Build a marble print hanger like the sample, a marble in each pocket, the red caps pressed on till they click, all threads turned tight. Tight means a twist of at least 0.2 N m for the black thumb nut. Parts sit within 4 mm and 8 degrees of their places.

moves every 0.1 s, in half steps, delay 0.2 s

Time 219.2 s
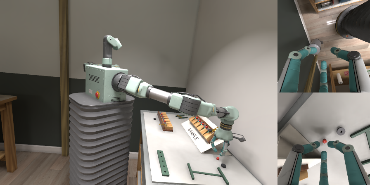C512 R633627450500600502408501462025t500480647i518510647m482511646e567554426 L448593636500600500532500405044t500530647i526485647m474485647e377536635

R496522500497500501500
R492544497496500500500
R491556499
R494546498t500504500i496498500m503498500
R497528501t500505500i495497500m504497500
Rt500505500
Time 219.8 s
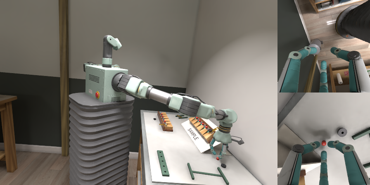C512 R632634450500600500408500462025t500480647i518510647m482511646e568557427 L448593636500600500532500405044t500530647i526485647m474485647e377536635

Rt500505500i495497500m504497500
Rt500505500i495497500m504497500
Rt500505500i495497500m504498500
Rt500501500i498499499m501500500
Rt500504498i494496496m505497497
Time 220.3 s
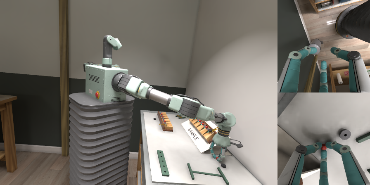C512 R632637450501600500408500462013t500486647i513507647m487507647e568558428 L448593636500600500532500405044t500530647i526485647m474485647e377536635

Rt500506496i491495494m508495495
R498488499
R497476498i492495496m507497496
R497464498
R496460500
